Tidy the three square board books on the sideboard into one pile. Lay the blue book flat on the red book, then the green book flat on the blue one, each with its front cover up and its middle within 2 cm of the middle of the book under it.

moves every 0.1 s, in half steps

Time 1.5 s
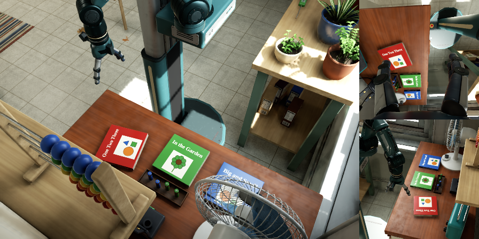C556 R434674422500600500552500585106t500437622i510562623m490562623e477582438

R504498501t500501500i500499500m500499500
R509502494499496502500t500509500i500491500m500491500
R518506486497488505500t500512500i500488500m500488500
R527510475496480509500t500511499i500489499m500489499
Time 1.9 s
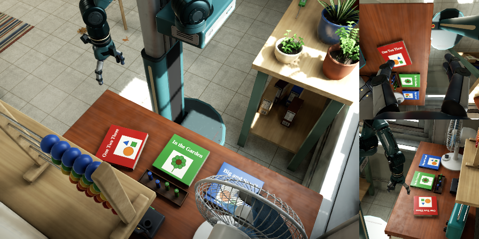C556 R436675420498600498547502588091t500447623i510552624m490552624e478582437

R539512466495476511500t500508499i500490499m500490499
R544516460493472513500t500506500i500489500m500489500
R546518457492468514500t500506500i500488500m500488500
R548518458492466514500t500506500i500488500m500488500
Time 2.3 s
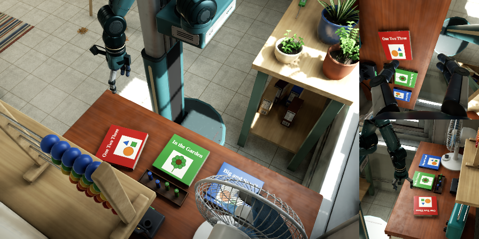C556 R444678412490599493529509595073t500454622i510541623m490541623e485581435

R548518458492466514500t500507500i500488500m500488500
R547518455491466516500t500508500i500488500m500488500
R547518455491468516500t500509500i500488500m500488500
R546518457492468514500t500509500i500488500m500488500
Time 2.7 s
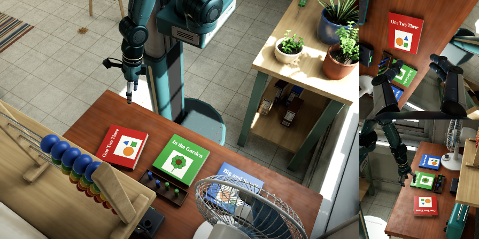C556 R455683401481597483500517598046t500464622i510525623m490525623e491581432

R546518457491466513500t500509500i500488500m500488500
R545518454491466513500t500512500i500495500m500495500e530514482
R544516455492468514500t500512500i500495500m500495500
R549516456492466514500t500512500
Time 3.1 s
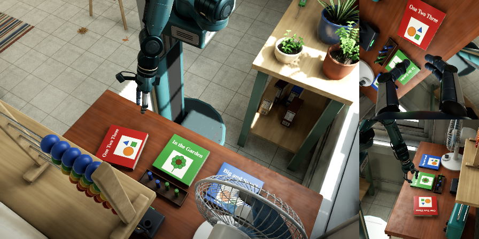C556 R463687392478594474477521595027t500476622i510517623m490517623e498585428

R548516458491466516500t500504499i500494499m500494499
R546518457491466516500t500512495i500489496m500489496
R547520455491466516500t500504499i500498499m500498499
R548520451493468517500t500510497i500495498m500495498
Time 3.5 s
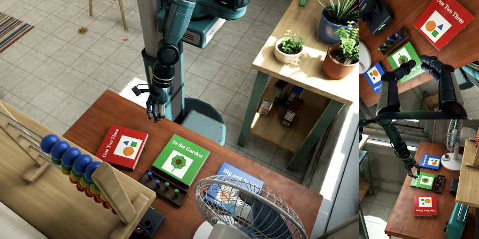C556 R474691381476589461449523583009t500486620i510510621m490510621e509595431

R549520449493468517500t500497502i500506502m500506502
R551522446492468519500
R555524444490468517500
R558524440489470519500t500498501
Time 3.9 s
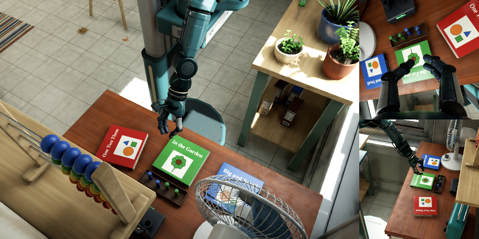C556 R485696369475583450429519567016t500484622i510514623m490514623e517606432

R559526434490470520500
R563528429489472522500
R566530425489474522500
R569530424488476523500
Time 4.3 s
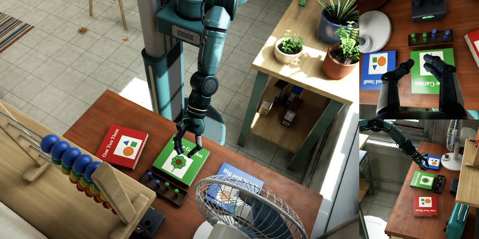C556 R497702356474576440416512552017t500484622i510515623m490515623e525619429

R568530423488478523500
R568530423488480523500
R567532420488484521500
R562528427489488519500
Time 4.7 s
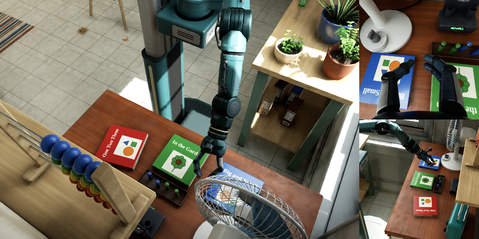C556 R512708339471566430408501539017t500484622i510515623m490515623e534631420

R553524437490490517500
R542518449491492513500
R530514462493494510500
R517506480495496506500
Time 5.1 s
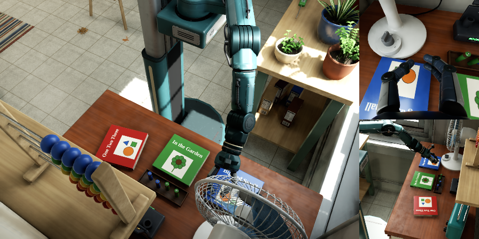C556 R523713327469558425406492533017t500484622i510515623m490515623e540640412

R506502492
R500498500
hold
hold
hold
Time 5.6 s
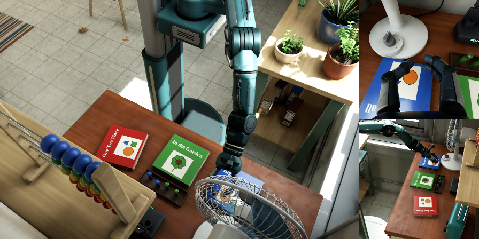C556 R523713327469557424406492533017t500484622i510515623m490515623e541641412

hold
hold
R497498500
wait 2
R497502500
R493518490
R486536478
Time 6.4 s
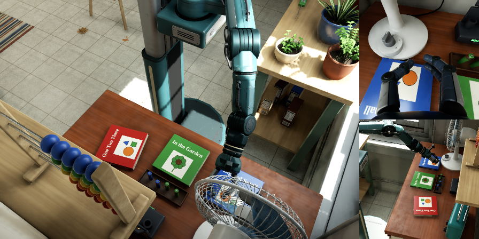C556 R523715326469557424406492533017t500484622i510515623m490515623e540643411

R482548470
R482548470
R485540477
R491528486
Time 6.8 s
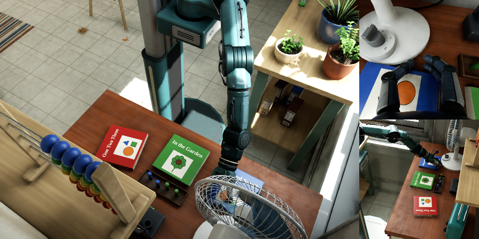C556 R519724320468557424406492533017t500484622i510515623m490515623e536653405

R504514501
R517502517
R534500532
R543500543
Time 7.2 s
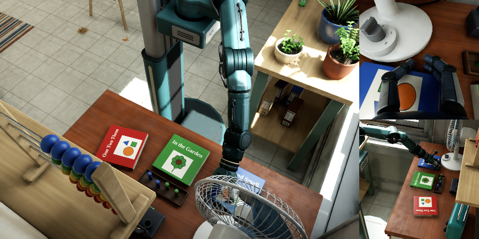C556 R521726320469557424406492533016t500484622i510515623m490515623e538654406

R548500547
R550500551t500499501
R550500551
R548500549
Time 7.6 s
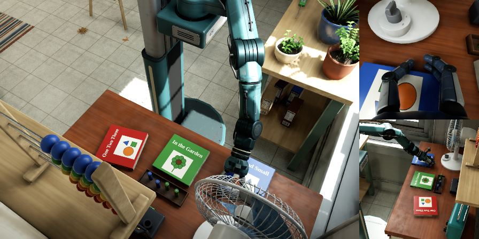C556 R532726331469557424406492532017t500484622i510515623m490515623e546651413

R541500542
R531502532
R518500520
Rm500499500
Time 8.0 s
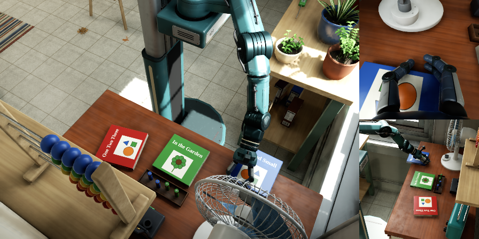C556 R539726338469557424406492533017t500484623i510515623m490516623e551649417

hold
hold
R505478511503496510500t500491499i500508500m500508500
R509456521507490517500t500480499i500517500m500519500
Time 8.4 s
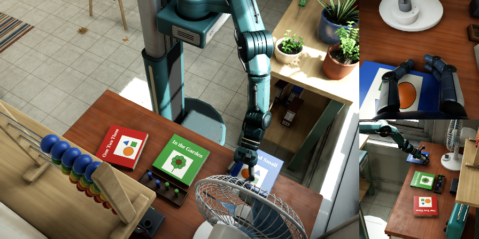C556 R540725339468557424406490532020t500482623i510516623m490517623e552647417

R518450530508488523500t500479499i500518500m500520500
R525456537510488527500t500488500m500513500
R533468543511486530500t500496500
R539478545511486530500m500501500
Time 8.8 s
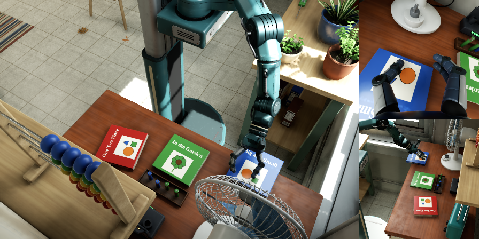C556 R544716345466556425406473522055t500464622i510533623m490534624e557636421

R541484546512486531500e542484528
R541486546512486531500
R542486548511486530500
R542488548511486530500
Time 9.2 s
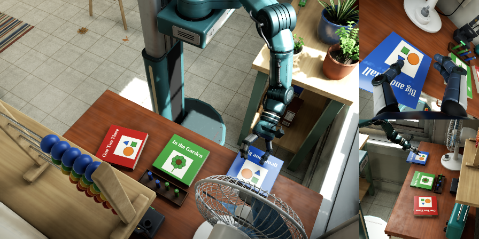C556 R555712357461553425415448507056t500464622i510534623m490535624e565633427

R542488545511486530500
R541488546512486531500
R539488545512486531500
R538492542511486530500
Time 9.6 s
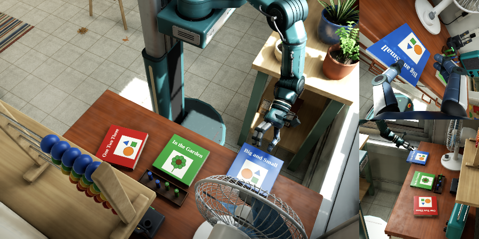C556 R564710367457550425429430494056t500464622i510534623m490535624e574630432

R533502536511486530500
R523512529511486530500
R514526518511486530500
R507540507511486530500
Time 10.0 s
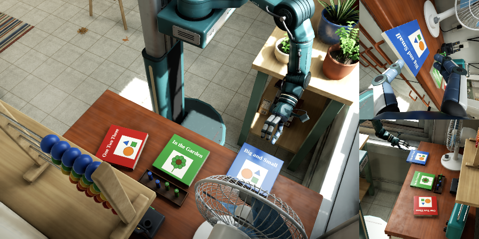C556 R570712373454546424448417481056t500464622i510534623m490535624e580634436

R500552500511486530500
R495558497511486530500
R495554497510486524500
R495544497508488520500
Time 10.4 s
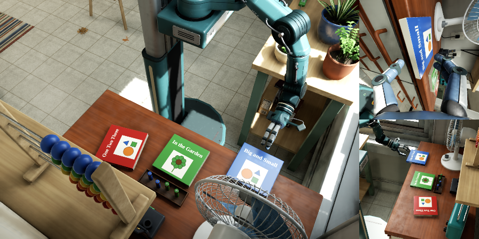C556 R570724373453541422470409470056t500464622i510534623m490535624e581648435

R495532497506492516500
R495522497505494511500
R497512498504496505500
hold
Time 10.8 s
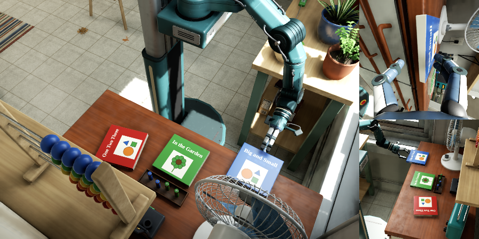C556 R569729372452539421480408466056t500464622i510534623m490535624e580654435

R497500500
hold
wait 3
R497500498
hold
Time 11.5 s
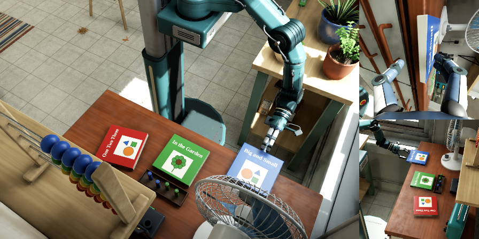C556 R569729372453540421480408466056t500464622i510534623m490535624e580654435

hold
R498498499
hold
R493498493t500505500i500495500m500495500
R482500480
R477500471t500505500i500495500m500495500
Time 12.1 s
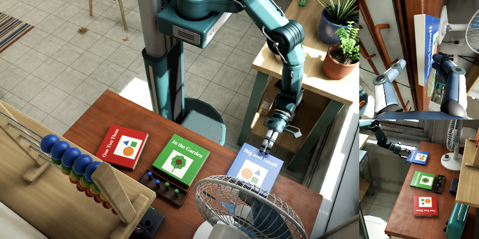C556 R568729369453540421480408466049t500468622i510530623m490531624e579655433

R475498467t500505500i500495500m500495500
R478498469t500505500i500495500m500495500
R481498474t500505500i500495500m500494500
R487498483t500505500i500495500m500494500
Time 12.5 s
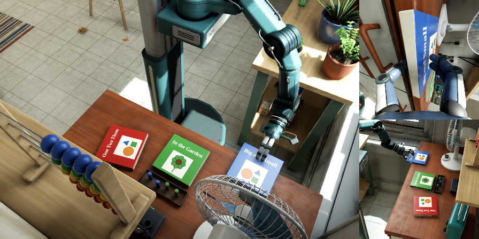C556 R564729363452540421480408466037t500473622i510525623m490525624e575655429

Rt500505500i500495500m500494500
Rt500505500i500495500m500494500
Rt500505500i500495500m500494500
Rt500505500i500495500m500494499
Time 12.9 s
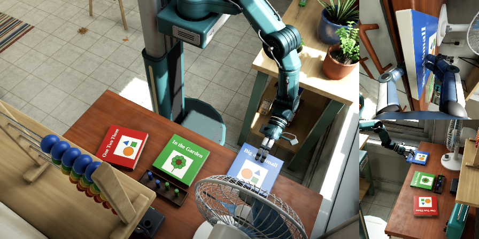C556 R563729363453540421480408466027t500479622i510520623m490519624e575655428

R497498500t500505500i500495500m500494499
Rt500505500i500495500m500499500
Rt500505500i500497500
Rt500501500i500499500m500498500
Rt500510495i500490496m500489496
Rt500521489i500481492m500480492
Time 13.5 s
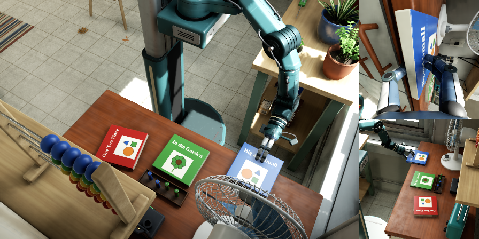C556 R563729363453539421480408466016t500485621i510516623m490516623e575655428

Rt500527484i500476488m500476488
Ri500477490m500477489
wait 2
R499496502
R499490502
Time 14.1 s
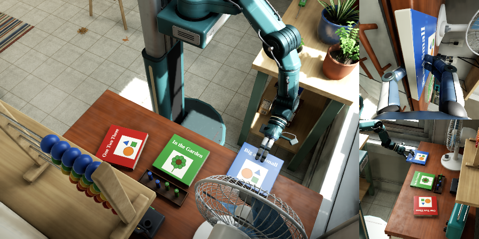C556 R563729363453539421480408467015t500486621i510515622m490515623e575655428

R497478500
R497462500
R498440499
R494424501t500524487i500477489
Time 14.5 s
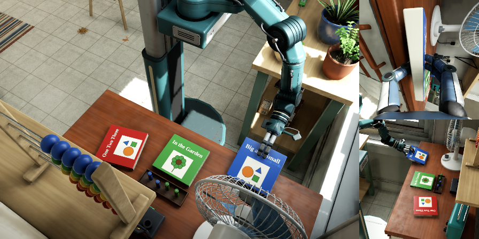C556 R563719363453540421480408466012t500489619i510515623m490515623e576646427

R475416507500500500500
R451420514500498500500t500521490i500476488m500476489
R420450522499496502500e454442502
R401480528499494502500
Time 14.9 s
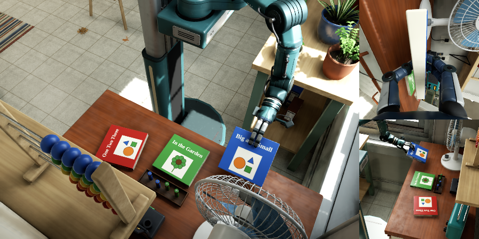C556 R551706367455540420481408465012t500489619i510515623m490515623e570629427

R395496530499494502500
R395500530499494502500
R395502530500494500500
R395502530500494500500
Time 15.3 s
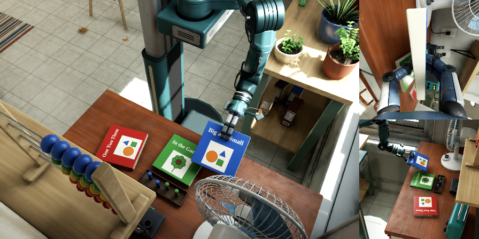C556 R529706373459540418482409464012t500488620i510515623m490515623e554626423

R395502530498494499500
R393502532498494499500
R393502532499494502500
R396500531499494502500
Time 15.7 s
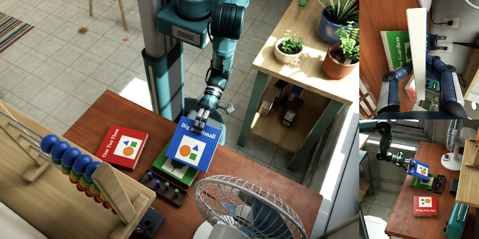C556 R506707380463540416484408463012t500488620i510515623m490515623e528627419

R396500531500494500500
R396500531498494499500
R393500532497492500500t500521489i500476487m500476487e376502566
R393500532499492502500
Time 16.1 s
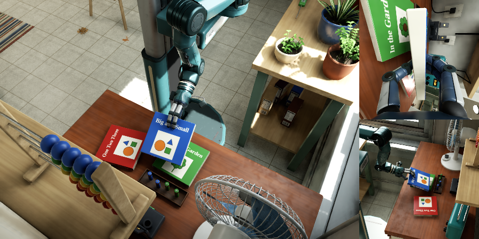C556 R484707386467540414485408463012t500488620i510515623m490515623e500628427

R395500533500492500500e399498568
R396500531500492500500e401500559
R397502530500494500500e402502550
R400502529500494500500e417502544
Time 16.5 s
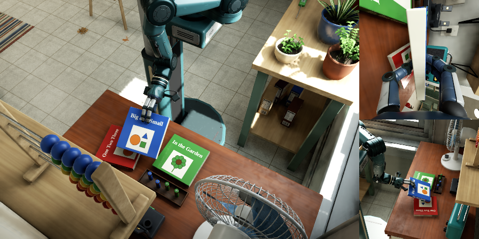C556 R462708392471540413487408462012t500488620i510515623m490515623e479627440

R411502527500494500500t500520490
R425500525500494500500
R445498522
R462498515499498502500
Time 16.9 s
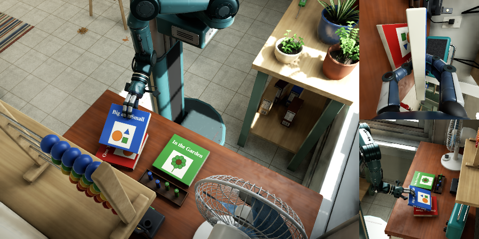C556 R447708397474540412488408462012t500488620i510515623m490514623e469628447

R481498506499498502500
hold
hold
hold
R502498501
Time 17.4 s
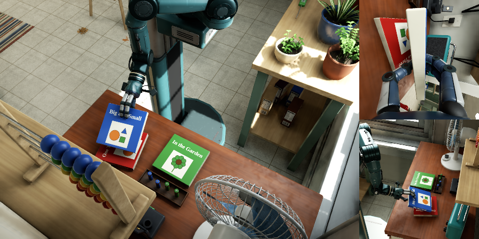C556 R445708397474540412489408461012t500488620i510515623m490514623e468628448

hold
R503498502
hold
R504498501t500519491
hold
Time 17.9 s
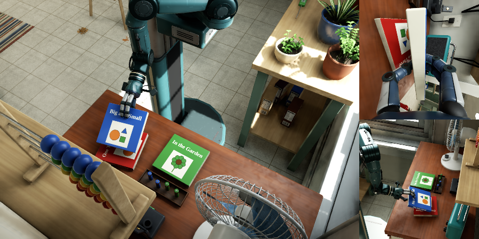C556 R445708397474540412489408461012t500488620i510515623m490514623e468628448

hold
R502514501
R503528502
R503534502
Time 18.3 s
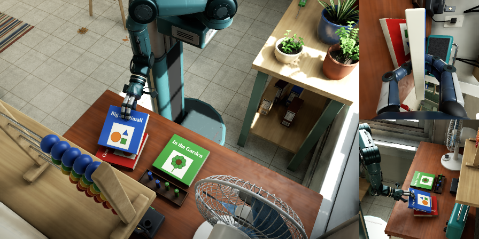C556 R446711397475540412489408462012t500488620i510514623m490514623e467631448

R503534502
R504530501
R503522500
R502512501
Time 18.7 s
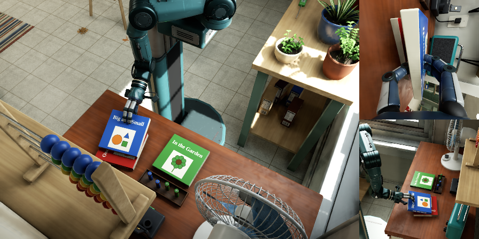C556 R446718398474540412489408462012t500486621i510513622m490513622e466638448

Rt500522489
hold
hold
R501500498504500498500t500512495i500489495m500488495
R500502497507500497500t500499500i500499500m500499500
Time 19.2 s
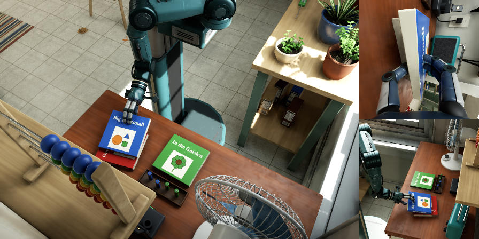C556 R446718397475542413488409460014t500485622i510513622m490513622e466638448

R499506494512500497500t500499500i500501500m500501500
R499506492516500494500t500499500i500503500m500503500
R500506490518500496500t500499499i500504500m500504500
R500506490518500496500t500494499i500509500m500510500
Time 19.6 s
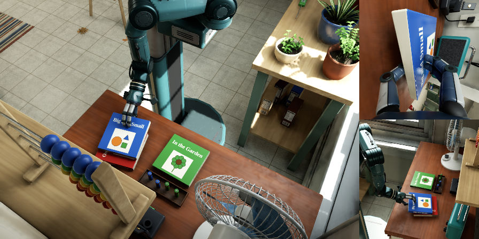C556 R445720396476552418486415450021t500480622i510516622m490516622e467634444

R499506492516500494500t500483500i500517501m500517501
R499504494513500495500t500480500i500517501m500517501
Rt500482499
Rt500488499
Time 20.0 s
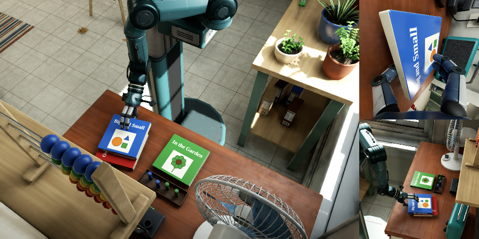C556 R445721395478559422483419444057t500461622i510533623m490533623e467631441

Rt500493499
Rt500495500
R503500502t500496500
R507502515
R512502528t500497500
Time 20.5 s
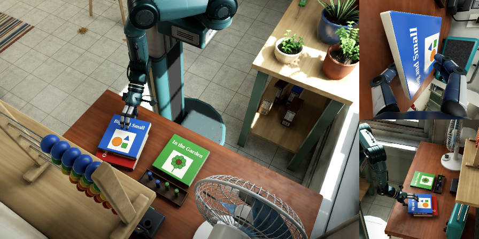C556 R445721395478559422484419444059t500461621i510534623m490534623e467631442

R515500540t500497501
R516498546t500497501
R512490538t500498501
R508480520
